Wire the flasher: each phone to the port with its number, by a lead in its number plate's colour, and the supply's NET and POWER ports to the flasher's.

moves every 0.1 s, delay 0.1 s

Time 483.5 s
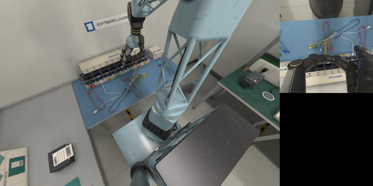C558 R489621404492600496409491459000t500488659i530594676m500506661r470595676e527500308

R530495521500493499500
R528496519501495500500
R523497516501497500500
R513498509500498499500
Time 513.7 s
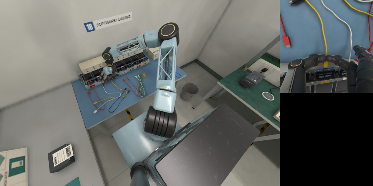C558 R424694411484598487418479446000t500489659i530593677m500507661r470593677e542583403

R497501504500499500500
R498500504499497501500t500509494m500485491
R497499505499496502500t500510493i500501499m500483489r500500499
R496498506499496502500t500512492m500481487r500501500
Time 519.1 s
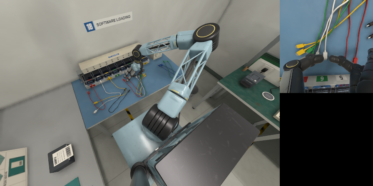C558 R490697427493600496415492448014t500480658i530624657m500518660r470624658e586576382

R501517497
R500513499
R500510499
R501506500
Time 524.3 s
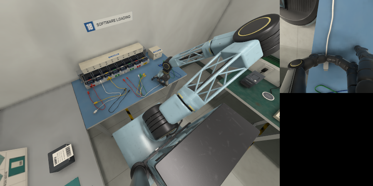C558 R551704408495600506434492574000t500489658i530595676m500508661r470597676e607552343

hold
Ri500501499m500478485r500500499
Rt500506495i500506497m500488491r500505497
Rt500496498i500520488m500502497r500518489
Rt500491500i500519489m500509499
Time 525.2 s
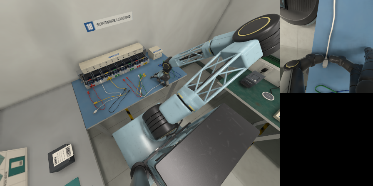C558 R551704408495600506434493574015t500480658i530619661m500518660r470620660e607552343

hold
Rr500501499
hold
hold
R498487498e500493492
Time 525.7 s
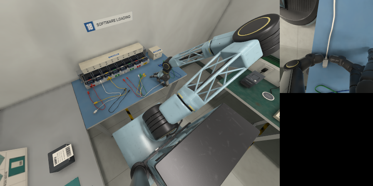C558 R551704408495600505434493574015t500480658i530624657m500518660r470624657e607552343

R492475497e497485486
R477468500500495500500e491484492
R461470506500487500500e487489505
R450475511500480500500e486497517
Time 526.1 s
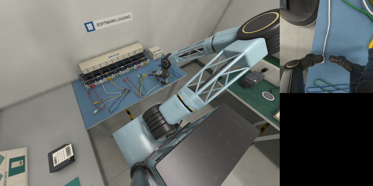C558 R545694408495600506430492571015t500480658i530624657m500518660r470624657e605547340

R445482512499475500500e487506526
R443489512499471501500e488514533
R442493513500469501500e487519537
R443496513500468500500e486522540
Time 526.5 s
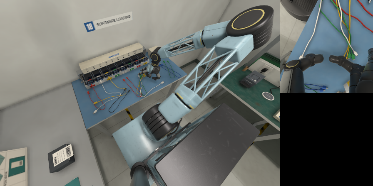C558 R522687413493600503409493540015t500480658i530624657m500518660r470624657e600548349

R444499513500467500500e483525541
R444501513500467501500e479526541
R444501513500467501500e476526541
R443502513500468500500e471526542
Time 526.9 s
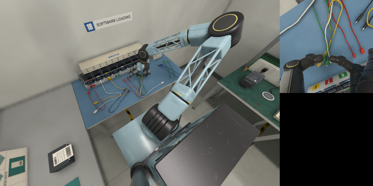C558 R499687418492600499401492493015t500480658i530624657m500518660r470624657e592558366

R442504513500469500500e466527542
R442506513500472500500e463526539
R445508512501476501500e461525535
R454508510501482501500e466520527
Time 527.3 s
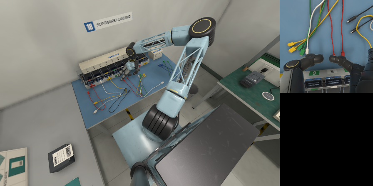C558 R475689423494600495413492452015t500480658i530624657m500518660r470624657e578569384

R466507507501489500500e474514519
R482503504501495500500e486507510
R494501501e496502503
R500500500500500501500e502499499
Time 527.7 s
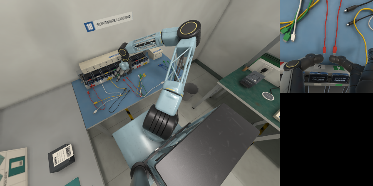C558 R463691426495600495421493439015t500480658i530624657m500518660r470624657e567576393

Re502500499
hold
R501501499
R504508496
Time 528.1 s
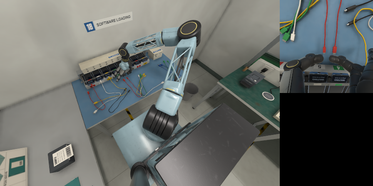C558 R463691426494600495421492439015t500480658i530624657m500518660r470624657e567576393

R508517492500501500500
R508521491
R507521493501501500500e505509502
R504518496
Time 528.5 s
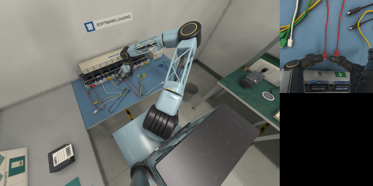C558 R466698423494600495420492440015t500480658i530624657m500518660r470624657e568577393

R503516497
R501513498
R500510499
R500506500
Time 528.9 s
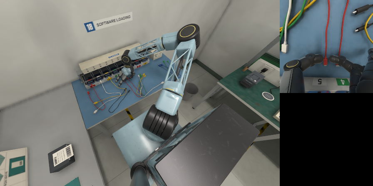C558 R467705422494600496420492441015t500480658i530624657m500518660r470624657e569581394

hold
hold
Rt500502500m500498500
Rt500505500m500495500
hold
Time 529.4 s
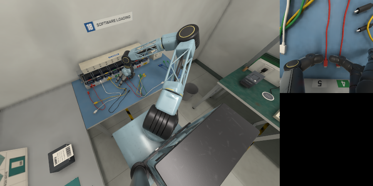C558 R467706422494600496420493441013t500481658i530624657m500517660r470624657e568581395

Rt500505500m500495500
Rt500504500m500495500
Rt500504500m500495500
Rt500504500m500495500
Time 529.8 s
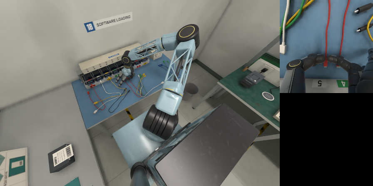C558 R467706422494600496420493441002t500486658i530624657m500511660r470624657e568581395

Rt500504500
Rt500501499i500500501m500497499
Rt500506495i500497503m500489493r500495504
Rt500511492i500493506m500481487r500493506
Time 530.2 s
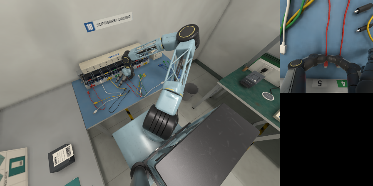C558 R467706422494600496420493441000t500488659i530625656m500509661r470624657e568581395

Rt500515490i500493506m500477483r500492506
Ri500492506m500477484r500492506
R500498500i500492506r500492506
R500495500i500492506r500492505
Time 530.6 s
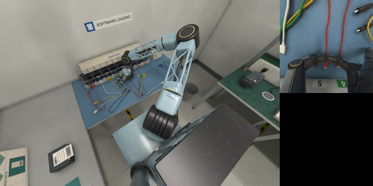C558 R467706422494600496420493441000t500489658i530616664m500508660r470615664e568581395

R500487500i500492505r500492505
R500480500i500492505r500492505e504491494
R500475500i500492505r500492505e505490493
R500477500i500492505r500492504
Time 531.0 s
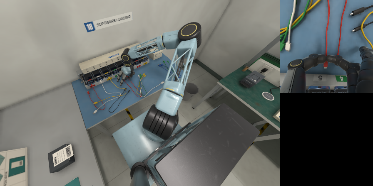C558 R467699422494600496420493440000t500489658i530607670m500508660r470606670e569578393

R500485500i500492505r500491504
Ri500494503r500493504
hold
hold
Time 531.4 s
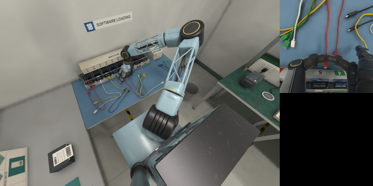C558 R467694422494600496420493441000t500489658i530598675m500508660r470596675e570575391

Ri500498500
R497500496
R491500488499497500500i500498501
R484500479499494500500e491500504
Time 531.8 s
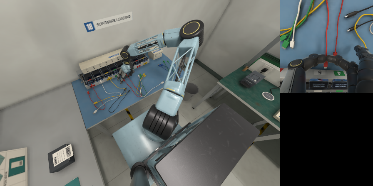C558 R466694421494600496420492440000t500489658i530595676m500508660r470595677e570575391

R478501473500491500500e485502507
R474503472500491500500e482502509
R472505476500493500500e478503510
R474508482499496500500
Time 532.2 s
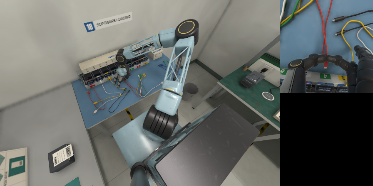C558 R457695411495600495428492431000t500489658i530595676m500508660r470595677e564575394

R480511489
R487513494
R494514496500500501500
R498513498
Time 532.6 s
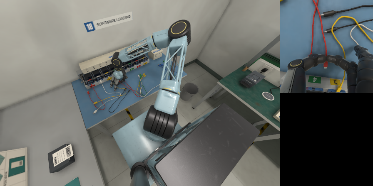C558 R449700406495600494429492430000t500489658i530595676m500508661r470595677e556578398

R499511499e499509504
R499509500
hold
hold
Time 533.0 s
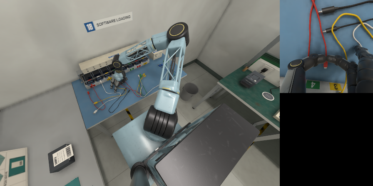C558 R449705406494600494430491430000t500489658i530595676m500508660r470595676e555581399

hold
Rt500511492i500504498m500482487r500504498
Rt500501496i500512494m500495494r500511494
Rt500493500i500525485m500507499r500523486
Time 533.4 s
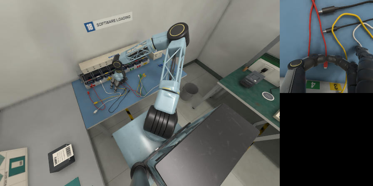C558 R449705406494600493430491430000t500488658i530597676m500508660r470597676e555581399

R500500500t500492500m500510500r500518489
Rt500491501i500517487m500511501r500516489
Rt500495501i500506495m500506501r500511491
Rt500498500i500505496m500502500
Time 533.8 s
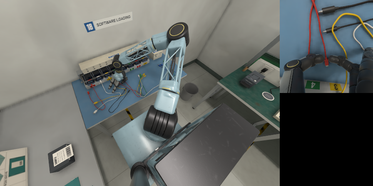C558 R449705406494600494429491430013t500481658i530620662m500517660r470619662e555581399

Ri500505496
Rm500499500
hold
Ri500501499
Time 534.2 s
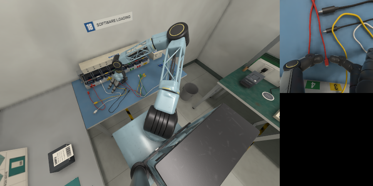C558 R449705406494600494429491430015t500480657i530624657m500518660r470623658e555581399

hold
R500499500t500499500m500502500
R502490498
R505477497
R517468505500504500500e520480485
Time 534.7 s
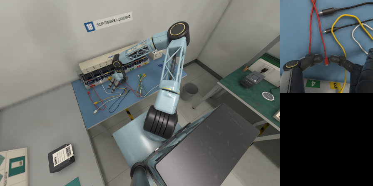C558 R449702405494600494429491430017t500479658i530625657m500519660r470623658e555580399

R531466516500510500500e533479479
R543471526500517500500e539482476
R548478530500523500500e538484475
R550489532499526499500e534487477
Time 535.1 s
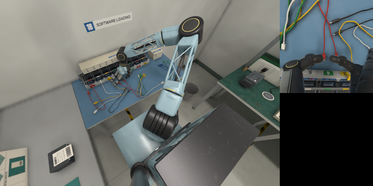C558 R463689413493600496418492443017t500479658i530625657m500519660r470623658e567571391

R551497534499527499500e529490479
R550504534500526500500e526495482
R549508532500524500500e524500485
R542509527500518500500e519502489
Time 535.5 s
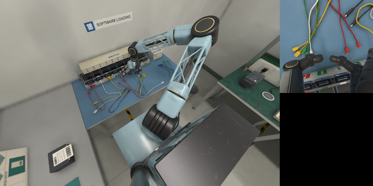C558 R483688427492600498403491478017t500479658i530625657m500519660r470623658e580567382

R532509520500512499500e514504493
R518506512501506499500
R507503505
R501500501
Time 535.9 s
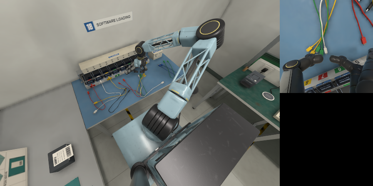C558 R495691434492600499401492493017t500479658i530625657m500519660r470623658e586569378

hold
R500500499t500501500m500499500
R500507495500497499500
R500516490500495498500t500505498i500496503m500492497r500499501
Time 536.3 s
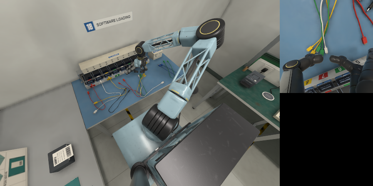C558 R495691434492600499401492493017t500479658i530625657m500519660r470623658e586568378

R500522488500494498500t500502500i500500499m500498500r500501499
R500522490501494499500t500504498i500498502m500494497r500500499e499509506
R500519494501496499500t500499501i500503498m500502502r500502498e500510506
R500516496t500499501r500503497
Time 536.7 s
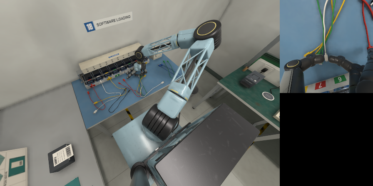C558 R495700430494600499401494484009t500482657i530624658m500514658r470621660e585571380

R500513498m500503502
R500511499r500505496
R500506500
Rt500500501m500499500r500503497
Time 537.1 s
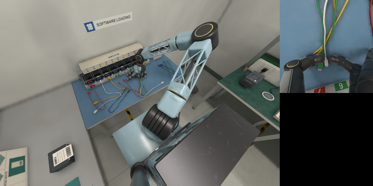C558 R495705429495600499401495484011t500482656i530625657m500517660r470623658e585574382

R500503500t500504502m500495500
hold
Rt500503502m500495500
Rt500503501m500495500
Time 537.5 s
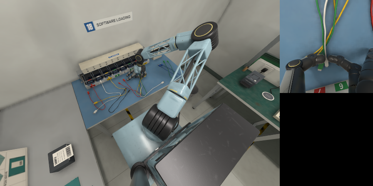C558 R495705429495600499401495484004t500486657i530625657m500513660r470625657e584573383

Rm500495500
Rt500503501m500495500
Rt500498501m500499499
Rt500503499i500498502m500491495r500497503
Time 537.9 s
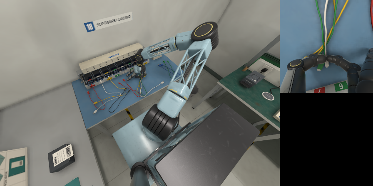C558 R495705429495600499401495484000t500488657i530625657m500510661r470625656e584574383

Rt500508495i500495504m500483489r500493506
Rt500513492i500491507m500476483
R500500500i500492507r500492506
R500498500i500492506r500492506
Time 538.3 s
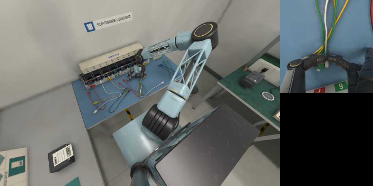C558 R495705429495600499401495484000t500488657i530618662m500510661r470619662e584574383

R499492500i500492506r500492506
R497485499i500492505m500475482r500492505
R496481498t500511494i500492505m500478485r500492505e501492495
R495482498i500492505r500492505
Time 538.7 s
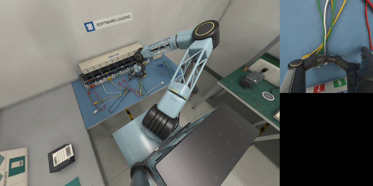C558 R494701429495600499401495484000t500490655i530609669m500507660r470609669e584571381

R497488500i500492505r500492505
Rt500512494i500493504r500492505
R500499500i500496502r500494503
Rt500511494i500497501m500480486r500495502
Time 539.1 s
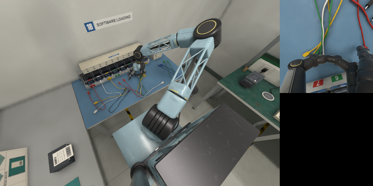C558 R493697429495600499401495484000t500490656i530600674m500507660r470600674e584569380

R500500499500501500500t500508495i500494503m500483488r500495503
R500499500500511501500t500503497i500501500m500489491r500502499
R501498500500524501500t500494500i500515491m500502497r500516491e497490496
R501496500500532502500t500487502i500518489m500513500r500521487
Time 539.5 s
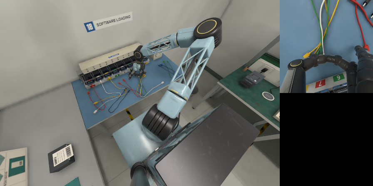C558 R494697429494600500400494494000t500490656i530598675m500507660r470597676e584568380

R501497499500533502500t500486502i500523483m500515501r500518488
R502497499500533502500t500490502i500515489m500512502r500512491e492483494
R501498499500533501500t500496501i500511491m500505501r500510492
R501498499500534501500e488482495
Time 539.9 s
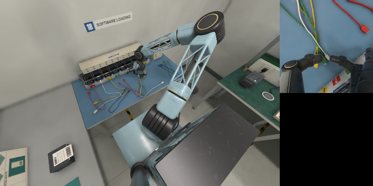C558 R494696429493600503409492542020t500477657i530622659m500521660r470619662e581561377

R500498500501534501500i500501499m500499500
R501498499501533501500t500501500i500502498e483481495
R500497499501533501500i500503497r500501499
R500497499502533501500m500499500e481481495
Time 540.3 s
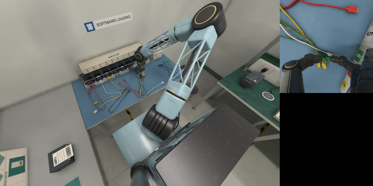C558 R495695428494600507440491579020t500477657i530623659m500520660r470624657e575553375

R500498500502533501500
R501498499501533501500t500501501m500499500
R500498499501533500500e475482497
R500498499501533500500
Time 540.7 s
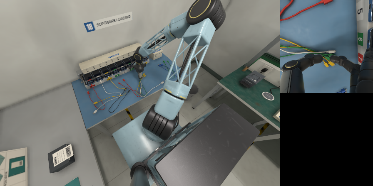C558 R495694428498599511485488598018t500478658i530622659m500519660r470625657e566545373

R500498500502533500500t500501500e474486498
R500497500502533499500
R500498500501533499500
R500498500501534499500e476492500
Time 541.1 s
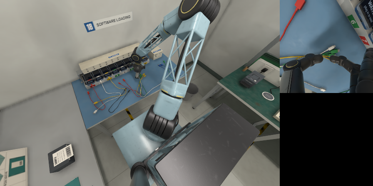C558 R495693428504599513532486594017t500479658i530622659m500519660r470625657e555539372

R500498500501534499500
R500498500501533499500
R499498500501533499500e480496501
R500498501501533498500
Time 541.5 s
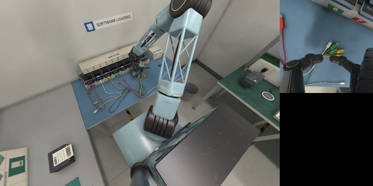C558 R495693428511599511573485567017t500479658i530622659m500519660r470625657e545535372

R501497501501533498500e483499502
R500497500501533498500
R501497500500532498500
R500498501500522499500e493501503
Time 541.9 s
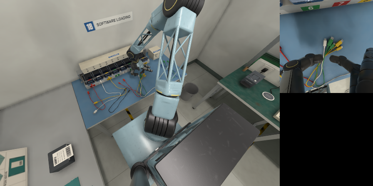C558 R496691428518598505595482525017t500479658i530622659m500519660r470625657e538534373

R500499500
hold
hold
hold
